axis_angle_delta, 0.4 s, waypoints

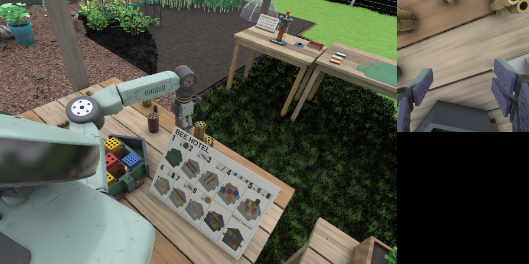R 772 45 154, -1 -1 -100, -58 -82 1, 76. Base. Camera 96 -261 821, 69 23 -68, 40 -91 10

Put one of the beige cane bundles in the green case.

position: 3.5 -12.6 -1.6; rotation: 0.00 -0.09 -1.00 5.6
base: 0.0 0.0 0.0
